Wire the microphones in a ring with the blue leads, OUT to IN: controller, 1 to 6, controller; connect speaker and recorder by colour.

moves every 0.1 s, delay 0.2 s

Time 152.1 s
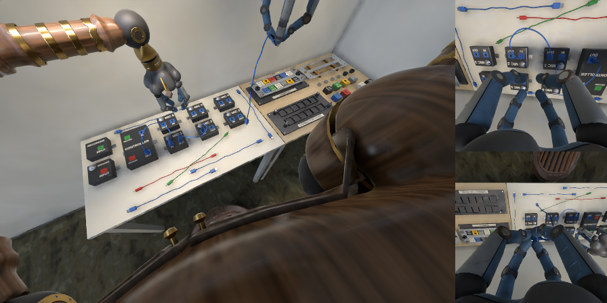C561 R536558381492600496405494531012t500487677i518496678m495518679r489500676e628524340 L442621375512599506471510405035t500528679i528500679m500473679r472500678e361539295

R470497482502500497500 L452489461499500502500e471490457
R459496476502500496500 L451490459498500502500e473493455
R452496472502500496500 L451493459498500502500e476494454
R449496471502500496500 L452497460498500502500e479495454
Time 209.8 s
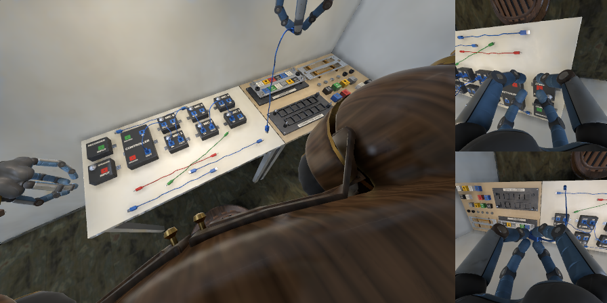C561 R550556389524596513407518531019t500482677i519497677m497521677r485500675e625507333 L352637291531594514470524408035t500528679i528500679m500473679r472500679e337579178

R452501466e471498531
R451501470498500502500
R452502474
R454501475498501502500e462489523
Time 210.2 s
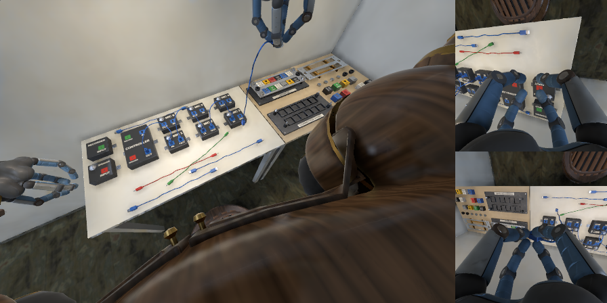C561 R534556374524596513407519531019t500482677i519497677m497521677r485500675e616502340 L352637292531594514470524408035t500528679i528500679m500473679r472500679e337579178

R455500475e460501532
R455501475499500502500e456514541
R456502476e454512536
R457502477499500502500e451512532
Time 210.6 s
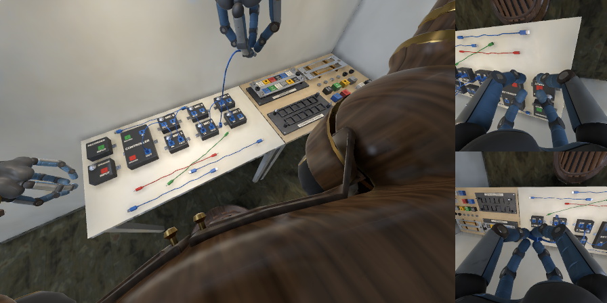C561 R511556361522597511407518531019t500482677i519497677m497520677r485500675e599499351 L352637291531594514470524408035t500528679i528500679m500473679r472500679e337579178

R458501477499500502500e452506524
R459500477499500502500e454495513
R459500476499500502500e454493508
R459501477e449507515
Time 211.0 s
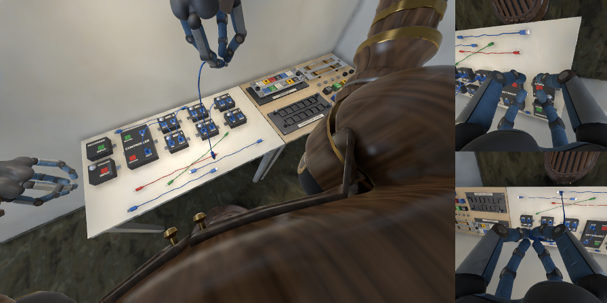C561 R493557352521597511406517531019t500482677i519497677m497520677r485500675e578502364 L352637291531594514470524408035t500528679i528500679m500473679r472500679e338579177

R458501478499500502500e448508513
R457502479e449499504
R454503479500500501500e446494497
R450506479501500500500e440494493
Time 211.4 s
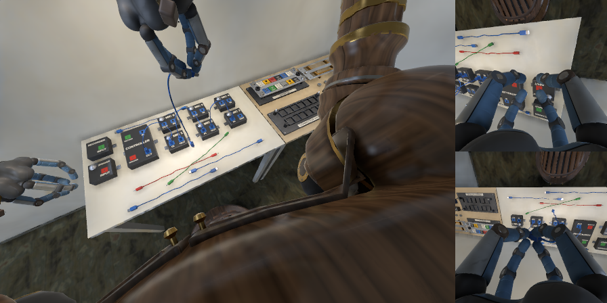C561 R472558341520598510406516531019t500482677i519497677m497520677r485500675e556502368 L352637291531594514470524408035t500528679i528500679m500473679r472500679e338579177

R447509481502500498500e436498491
R446512485502499497500e434502488
R446515488502499497500e435507486
R454514490502500498500e444510486
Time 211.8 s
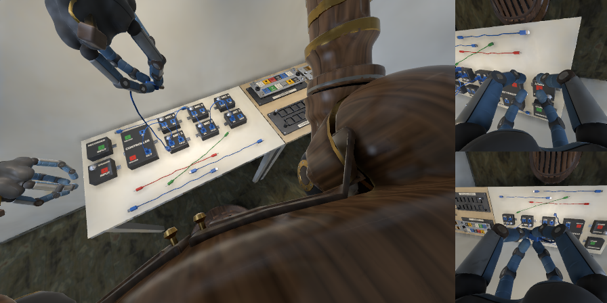C561 R450561332522597511407518532019t500482677i519497677m497520677r485500675e530499365 L353637291531594514470524408035t500528679i528500679m500473679r472500679e338579177

R476508495502500499500
R496501499
hold
hold
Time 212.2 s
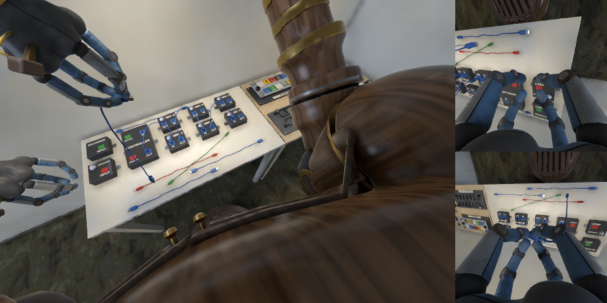C561 R431566328528595513408523532019t500482677i519497677m497520677r485500675e509502360 L353637291531594514470524408035t500528679i528500679m500473679r472500679e339579178

R501500500
hold
R500500500
R501500501 L500499500
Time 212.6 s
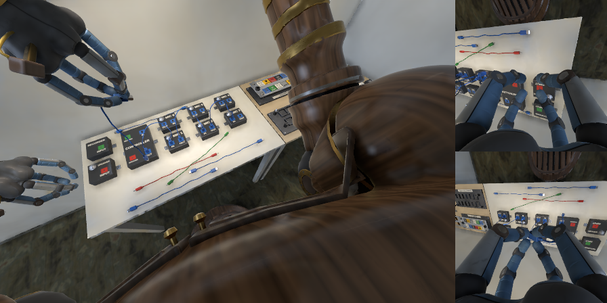C561 R431565328527595513408522532019t500482677i519497677m497520677r485500675e508501360 L353637291531594514470524408035t500528679i528500679m500473679r472500679e338579177

L501499500
hold
hold
hold
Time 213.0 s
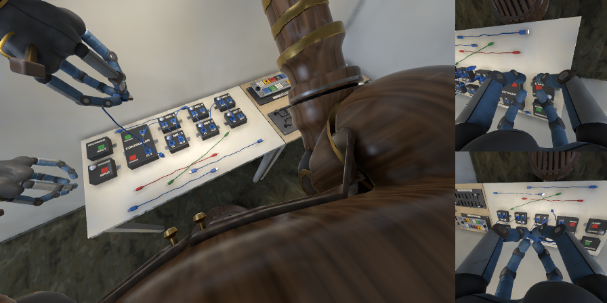C561 R431566328527595513408522532019t500482677i519497677m497520677r485500675e508502360 L353637291531594514470524408035t500528679i528500679m500473679r472500679e338579178

hold
R480510496501501498500
R459522493502501496500
R453531492503501495500e443523481
